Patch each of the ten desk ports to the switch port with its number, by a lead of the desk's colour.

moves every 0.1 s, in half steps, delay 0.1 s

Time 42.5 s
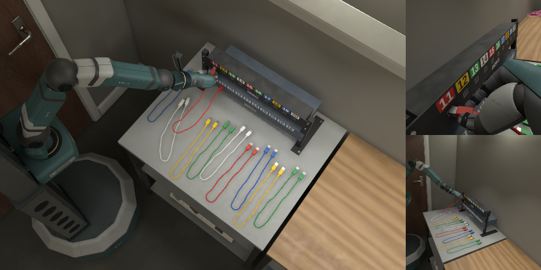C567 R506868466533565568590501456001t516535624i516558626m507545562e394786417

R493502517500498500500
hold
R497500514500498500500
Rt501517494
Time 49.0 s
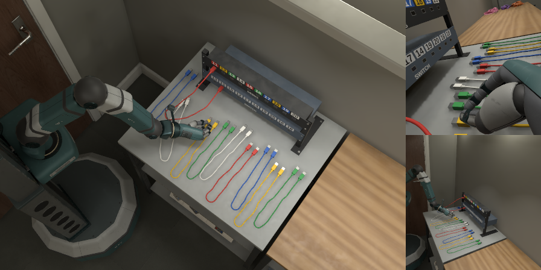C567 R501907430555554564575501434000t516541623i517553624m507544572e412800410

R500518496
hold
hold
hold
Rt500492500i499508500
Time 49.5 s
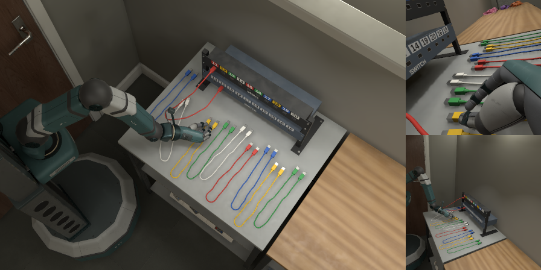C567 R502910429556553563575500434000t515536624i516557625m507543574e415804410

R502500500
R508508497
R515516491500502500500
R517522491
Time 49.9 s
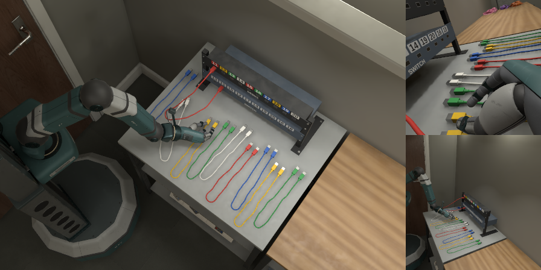C567 R503911429556553563575500434010t515529624i515565625m507543574e416804410

R513524493
R506522496
R504516498
R504510504
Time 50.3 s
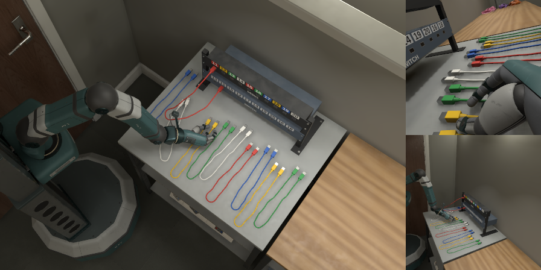C567 R505916428557553563574500433010t515529624i515565625m507543574e420809409

R509504511
R513502517500498500500
R513502517500498500500
R507504513500498500500
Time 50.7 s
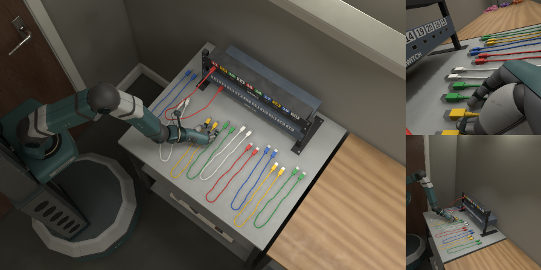C567 R507917431556553564575500434010t515529624i515565625m507543574e421811410

R503506508
hold
hold
hold
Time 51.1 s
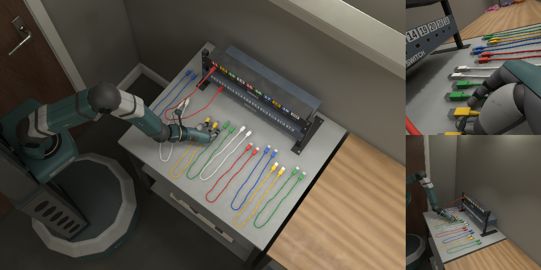C567 R508917432556553564576500434010t516529624i515565625m507543574e421812411

hold
Rt499505500i500496500
hold
R500504500i500495500
Rt499504500i500495500
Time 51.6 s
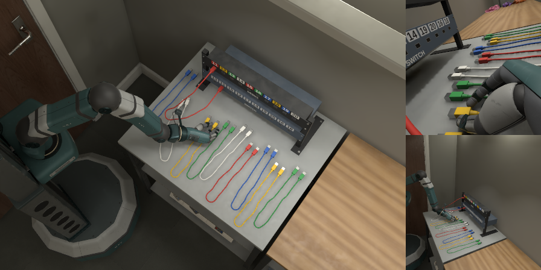C567 R508917432556553564576500434005t516532624i515563625m507543574e421812411

Rt499504500i501495500
Rt499504500i501494500
Rt499506498i501493498
Rt500512496i502487495m500500497
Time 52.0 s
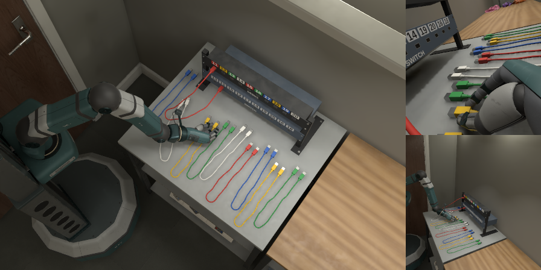C567 R508917431556553564575500434002t516534625i516560626m507543574e421812411

Rt501518493i503482492
Rt500518493m500500497
R500502500t500519493i503482493m500500497
Rm500500497
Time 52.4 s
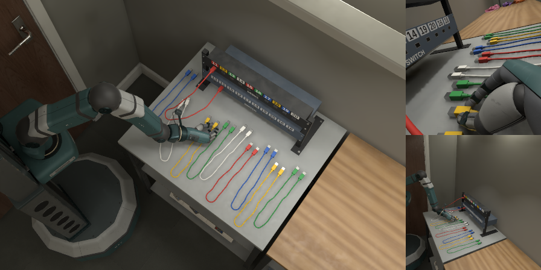C567 R508917432555553564576500434001t517535624i517558625m507543570e421812411

Ri502482493m500500497
hold
Rm500500497
R500494498
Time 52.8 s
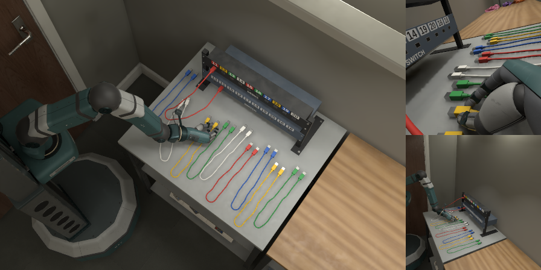C567 R508917432555553564576500434001t517535624i517558625m507543567e421812411

R500482498m500500497
R504464498t501516494i502484494
R510450499502502500500t501510497i501490497m500501498
R521442508502500502500t501508498i501491498
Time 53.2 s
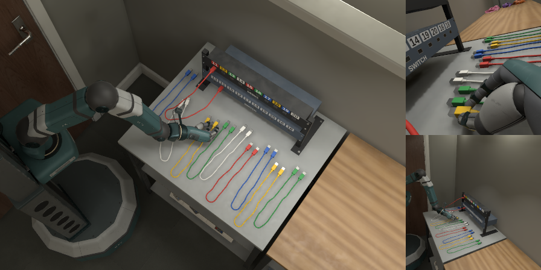C567 R508912431556553564575500434001t516535624i516559626m507544564e419809411

R536440523502498502500i501491497m500501499
R549440536502496502500
R555446542504496502500
R553458540502496502500
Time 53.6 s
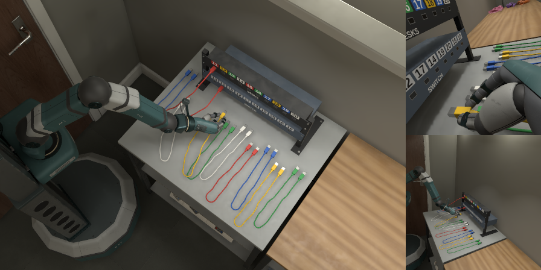C567 R516900437554553566576503435002t516534625i516559626m507545563e415803411

R543476535502496502500t501511497i501491497
R534490529t501512496i501489496
R524496522500498500500t501509497i501491497
R513500515500498500500
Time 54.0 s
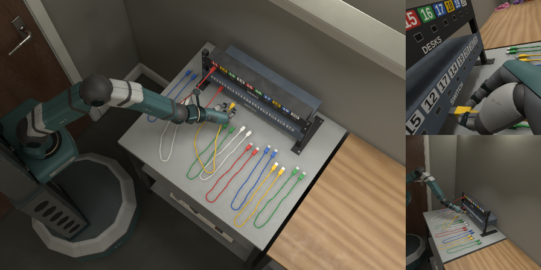C567 R525896444551553568578505437002t516535624i516559626m507545563e415804414

R505498508
hold
hold
hold
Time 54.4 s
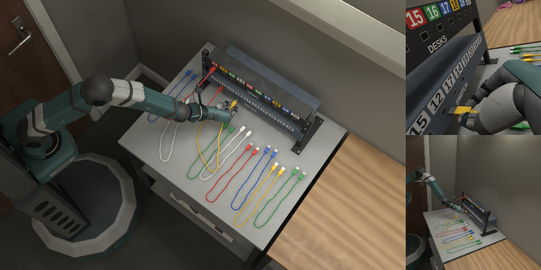C567 R526895445551553568578505438002t516535624i516559626m507545563e416806415

hold
hold
hold
hold
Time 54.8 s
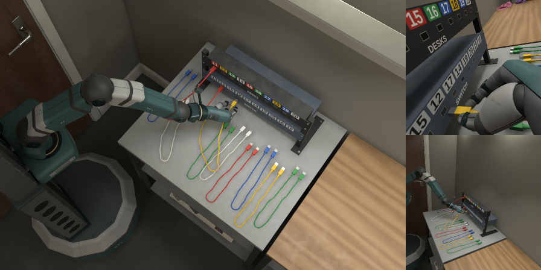C567 R526895445551553568578505438002t516535624i516559626m507545563e416806415

hold
hold
hold
hold
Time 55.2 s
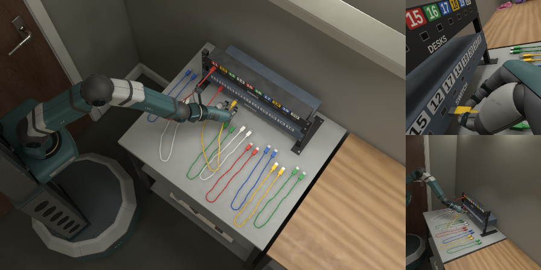C567 R526895445551553568578505438002t516535624i516559626m507545563e416806415

hold
hold
hold
hold
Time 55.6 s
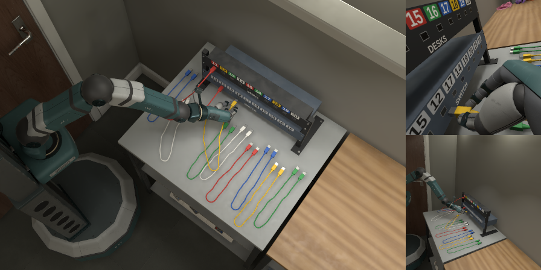C567 R526895445551553568578505438002t516535624i516559626m507545563e416806415

hold
R504500506504502502500
R505500512508502503500
R507500513
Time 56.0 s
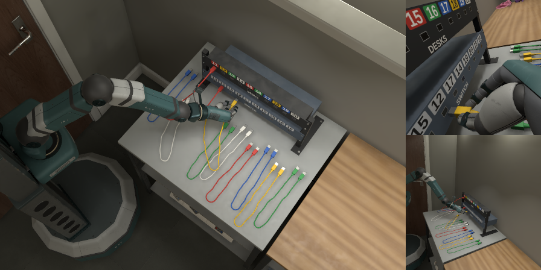C567 R527895446551552569578507438002t516535624i516559626m507545563e416806415

R505500508
hold
hold
R502498500
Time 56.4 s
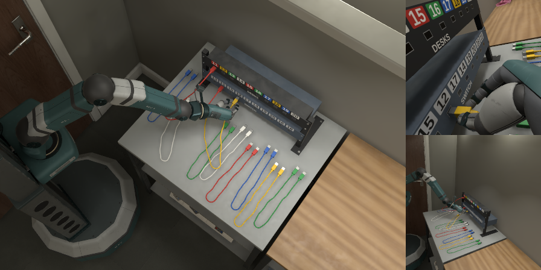C567 R528895448551551570578508438002t516535624i516559626m507545563e417807416

R502500502
R504500504
R504500504500500500500
R504498504
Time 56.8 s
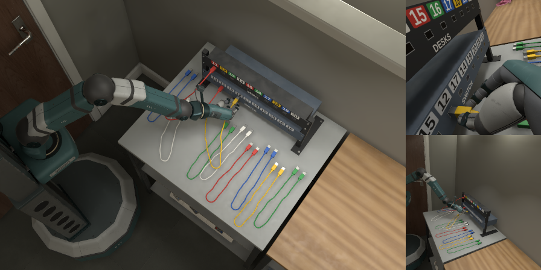C567 R528895448551551570578508438002t516535624i516559625m507545563e417807416

Rt503511497i502490497
Rt503513496i502488496
Rt503515495i502486495
Rt503517495i503485495
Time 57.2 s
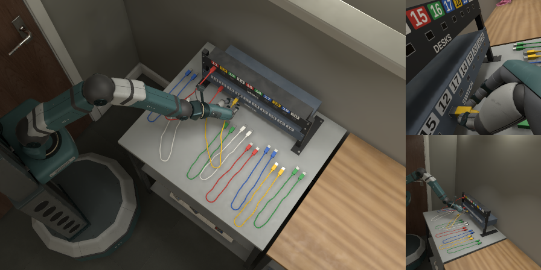C567 R528895448551551570578508438002t516535624i516559625m507545563e417807416

Rt503519493i503482493
R504500504
R505500508
R505500510500498500500
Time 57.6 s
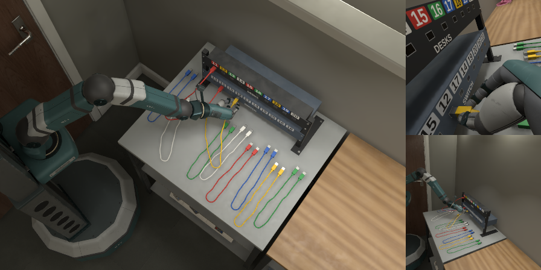C567 R528895448550551570578508438001t516536624i516559625m507545563e417807416

R505500512
R503500512
R503500512
hold
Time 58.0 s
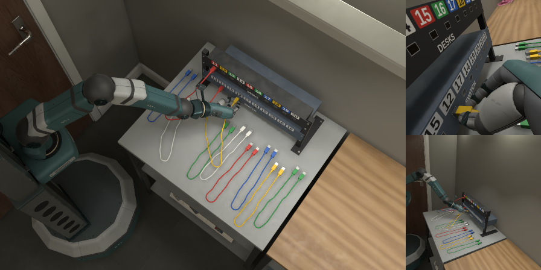C567 R529895449550551570578508438001t516536624i516559626m507545563e417807416

hold
hold
R502500504
R502500502
R502500502
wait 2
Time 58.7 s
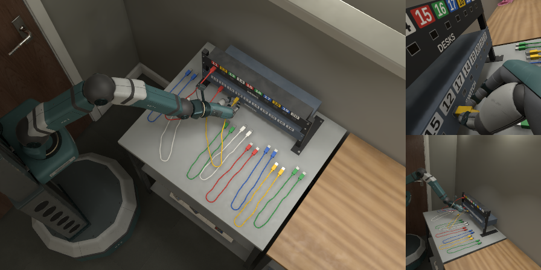C567 R529895449550551570578508438001t516536624i516559626m507545563e417807416

Rt502509497i501490497
R500500504t499500500i500499500
R494502496t500498500i500502500
R491506487500502502500t500497500i499503500
R489504483
R489500485500502500500i500501500
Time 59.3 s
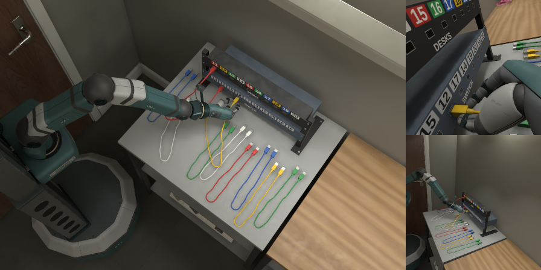C567 R527896448550551569578508438005t515533624i515562626m507545563e417807416

R493500491t500499500m500500502
Rt500499500m500497504
Rm500499507
Rt500499500m500500504
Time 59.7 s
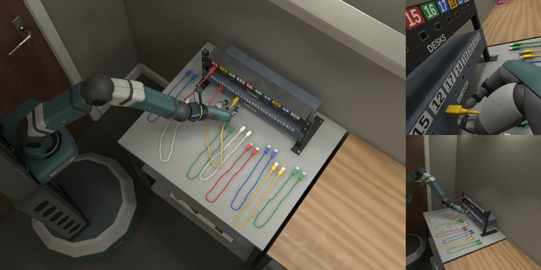C567 R526896446551551569577508437006t515532624i515563626m507543567e416806415

Rt500504500i501493499m499501507
hold
Rt500504500i501494500
Rt500504500i500496500
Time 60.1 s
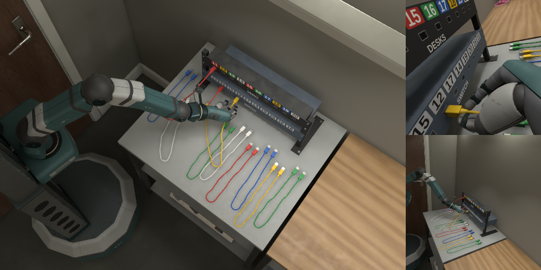C567 R526896446551551569577508437000t515535624i516557625m506544574e416806415

Ri500496500
Ri500499500
Rt501508498i502490497m500500499
Rt501517494i503482493m500500497
Rt502524490i504475488
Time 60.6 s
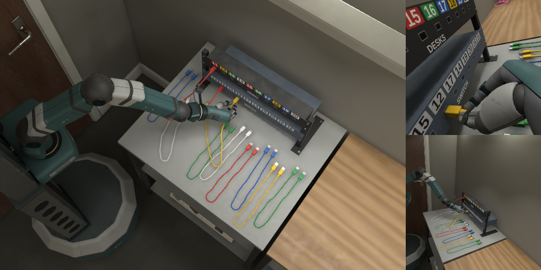C567 R526896446551551569577508437000t516538624i516554626m506544572e416806415

Rm500500497
Rm500500497
Rm500500497
Rm500500497
Rm500500497
hold
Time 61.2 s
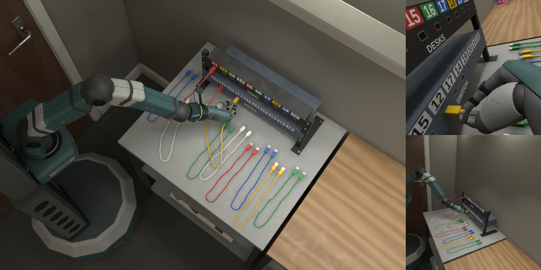C567 R526896446551551569577508437000t516538624i518553626m506544566e416806415

Rm500500497
hold
R500500504
Rm500501498
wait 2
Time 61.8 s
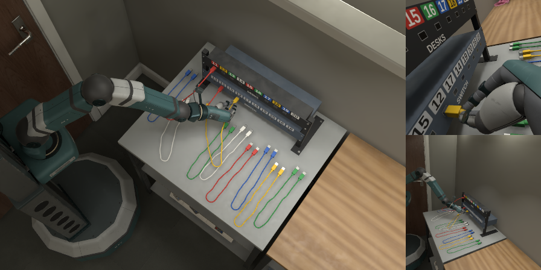C567 R526896446551551569577508437000t516538624i518553626m506544564e416806415

R501498508
R501498512500498500500
R503498518
R504500520500498500500
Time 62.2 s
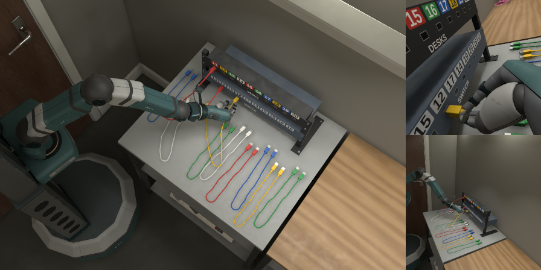C567 R526895447551551569578508437000t515538624i518554626m506545562e416806415

R508500523500496500500
R512502527
R510502527
hold
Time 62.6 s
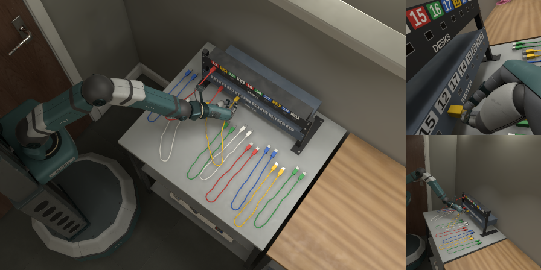C567 R527895448550551570578509438000t513539624i517554626m506545562e417806416

hold
R503504510t504519492i503479490m500500501
R500504500500500498500t503507497i501491496m500500504
R498504498t503495500i499505499m500499508
